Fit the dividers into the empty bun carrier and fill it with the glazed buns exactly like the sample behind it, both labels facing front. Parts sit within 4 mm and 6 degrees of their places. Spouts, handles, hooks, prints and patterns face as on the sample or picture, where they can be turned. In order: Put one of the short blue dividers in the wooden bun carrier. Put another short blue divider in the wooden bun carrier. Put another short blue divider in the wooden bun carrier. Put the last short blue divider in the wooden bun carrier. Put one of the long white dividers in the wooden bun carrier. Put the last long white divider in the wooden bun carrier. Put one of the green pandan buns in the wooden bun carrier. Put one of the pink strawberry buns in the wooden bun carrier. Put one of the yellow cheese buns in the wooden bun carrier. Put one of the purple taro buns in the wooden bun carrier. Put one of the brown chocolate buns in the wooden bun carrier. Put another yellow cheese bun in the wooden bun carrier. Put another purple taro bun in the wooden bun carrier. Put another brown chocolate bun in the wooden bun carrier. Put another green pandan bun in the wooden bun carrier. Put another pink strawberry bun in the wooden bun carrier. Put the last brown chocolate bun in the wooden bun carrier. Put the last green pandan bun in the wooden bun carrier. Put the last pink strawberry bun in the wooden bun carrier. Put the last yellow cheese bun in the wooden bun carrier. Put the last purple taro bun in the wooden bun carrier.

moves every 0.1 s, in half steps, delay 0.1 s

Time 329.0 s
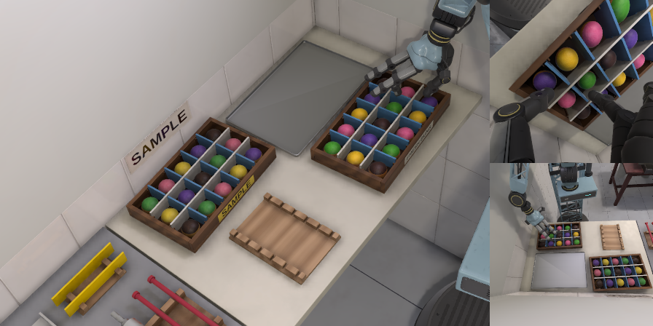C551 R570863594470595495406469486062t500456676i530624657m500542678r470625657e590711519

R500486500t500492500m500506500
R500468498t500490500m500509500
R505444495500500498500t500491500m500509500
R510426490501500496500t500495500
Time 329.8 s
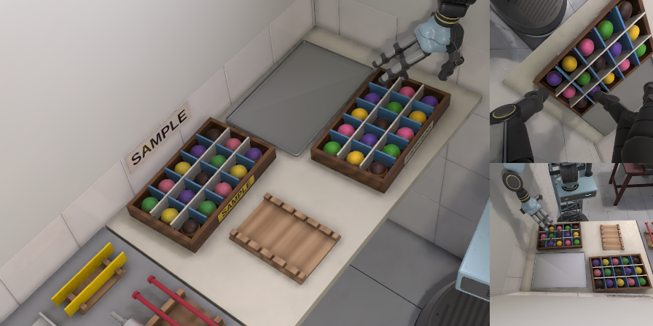C551 R578841586480598498403480485083t500446676i530624657m500552678r470625657e611702499

R536464469499498487500
R523478480500498492500
R510492492499500496500
R503498497
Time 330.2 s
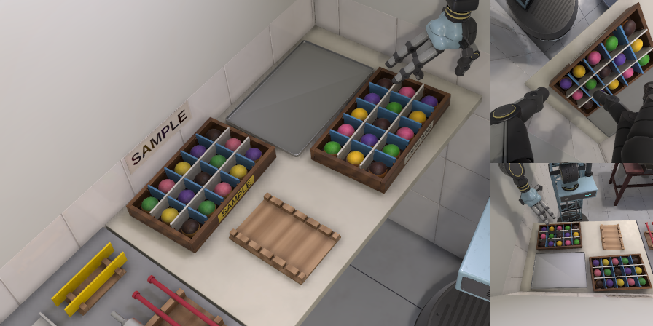C551 R584835582486599498402486485083t500446676i530624657m500552678r470625657e622701493

hold
hold
hold
hold
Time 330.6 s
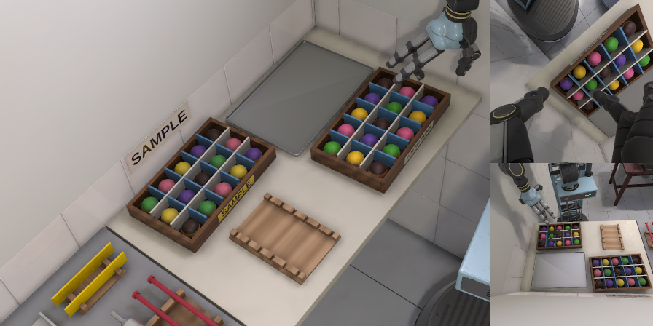C551 R584835582486599498402486485083t500446676i530624657m500552678r470625657e622701493

hold
hold
hold
hold
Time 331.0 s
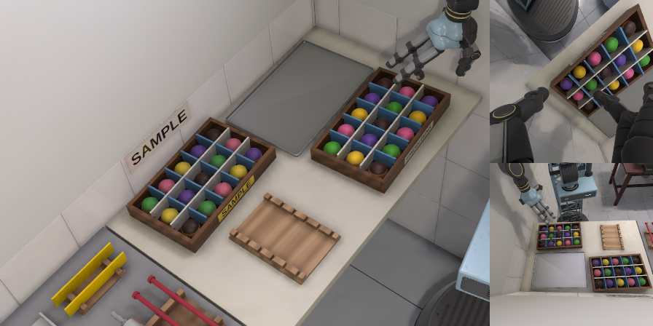C551 R584835582486599498402486485083t500446676i530624657m500552678r470625657e622701493

hold
hold
hold
hold
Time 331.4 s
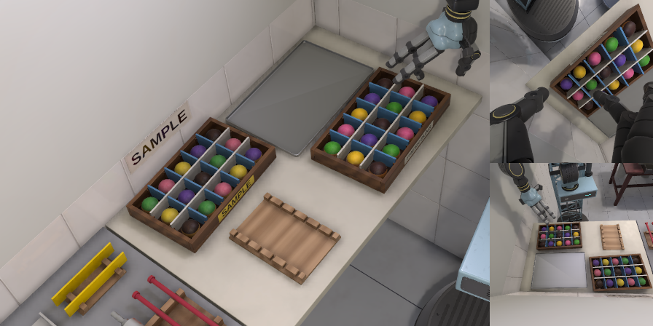C551 R584835582486599498402486485083t500446676i530624657m500552678r470625657e622701493

done
